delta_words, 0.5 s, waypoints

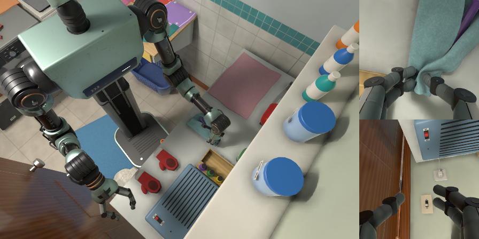R -203 821 -33, 50 64 -58, 76 0 65, 45, tips 0 -32 145, 12 31 146, -12 30 146. L 189 1133 335, -1 100 1, 50 0 87, 10, tips 0 13 144, 12 -14 146, -12 -13 146. Base. Camera 2033, 0 93 37, 100 0 0

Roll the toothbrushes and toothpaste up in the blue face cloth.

R right 0 open 1t500500500i500500500m500501500 L left 18 up 2 near 21 open 34t500521501i500487501m500487501 B500500500
